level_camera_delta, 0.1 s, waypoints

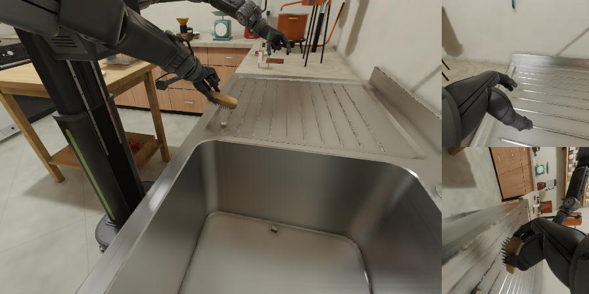R -25 249 606, 56 83 -2, 7 -3 100, 28, tips 11 17 104, 19 57 105, 2 58 105, -9 36 47, -18 35 43. L 228 181 894, 17 77 -62, -96 0 -26, 71, tips 13 2 104, 20 -81 105, 6 -80 106, -8 -34 55, -18 -33 50. Camera 1203, -1 58 81, 100 2 0

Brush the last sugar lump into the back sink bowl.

R500501500499500500486t506544478i498477490m502478490r500500500l501498502 L500500500500499500501t500500500i500500500m500500500l500500500
